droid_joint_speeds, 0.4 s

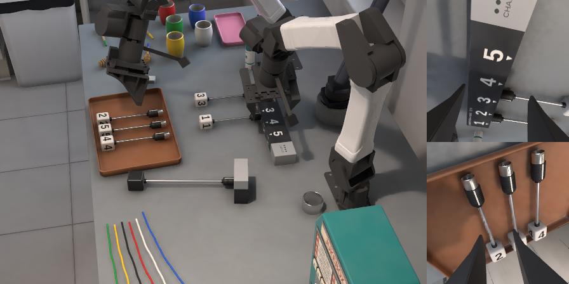R joints 22 31 80 44 79 25, 479 -73 67, 32 33 -89, -5 94 33, 35. L joints 63 -6 123 45 81 -28, 182 48 64, 0 -35 -94, 100 -3 1, 75. Camera 532 1309 1115, -13 -74 -66, -98 18 -2

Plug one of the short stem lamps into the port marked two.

[0.00, 0.05, -0.05, 0.01, 0.00, 0.00, 0.53, 0.05, 0.04, -0.03, -0.02, 0.00, -0.08, 0.00]
